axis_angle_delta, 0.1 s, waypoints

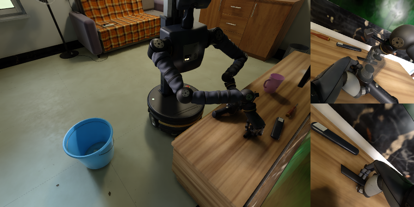R 643 71 465, 1 -6 -100, 98 18 0, 22, tips 15 28 125, 24 65 125, 6 63 126, -10 40 66, -22 39 60. L 476 103 505, 44 -75 -50, -86 -51 0, 46, tips 15 -14 124, 20 -74 126, 4 -76 125, -13 -74 122, -27 -72 109. Base. Camera 858 -634 1171, -66 32 -68, 46 89 -2

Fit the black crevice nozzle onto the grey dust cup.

right position: 0.0 0.0 0.0; rotation: 0.01 -0.01 -1.00 0.4; gripper: 0.5; thumb: 0.0 0.2 0.0; index: 0.0 -0.5 0.0; middle: 0.0 -0.3 0.0; ring: 0.0 0.0 0.0; little: 0.0 0.0 0.0
left position: 0.0 0.0 0.0; rotation: -0.87 0.49 0.09 0.2; gripper: 3.1; thumb: 0.2 -3.7 -1.0; index: 0.0 2.0 -0.5; middle: 0.0 1.0 -0.2; ring: 0.1 0.6 -0.1; little: 0.0 0.0 0.0
base: 0.0 0.0 0.0
